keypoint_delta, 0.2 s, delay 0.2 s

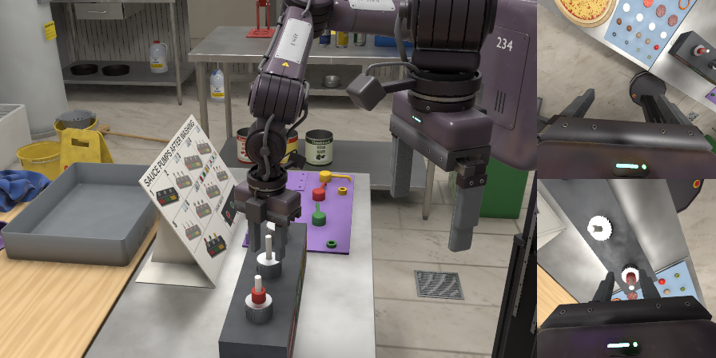R -12 572 888, -1 100 0, 83 1 -55, 42. L 165 305 544, 0 100 0, -29 0 96, 110. Base. Camera 1601, -1 44 90, 100 2 0

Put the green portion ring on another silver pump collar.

R539499589501500501501499502 L500500501500500499500499499 B500500500
